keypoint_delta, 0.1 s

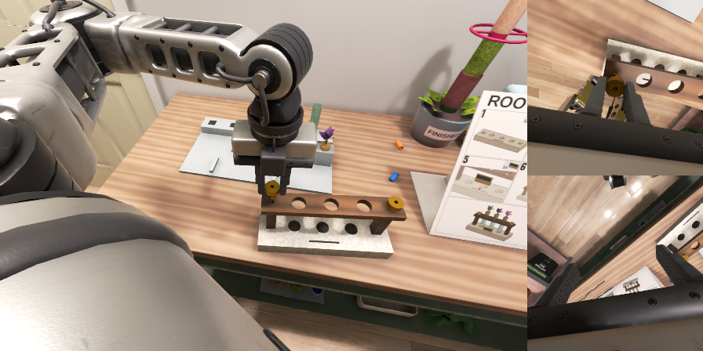R 295 162 9, 0 100 0, -77 0 64, 110. L 15 317 251, 0 100 0, 100 0 -6, 26. Base. Head 40 49. Camera 483, 0 76 66, 100 0 0

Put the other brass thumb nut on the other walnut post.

R500500500 L500513500497499499506500499
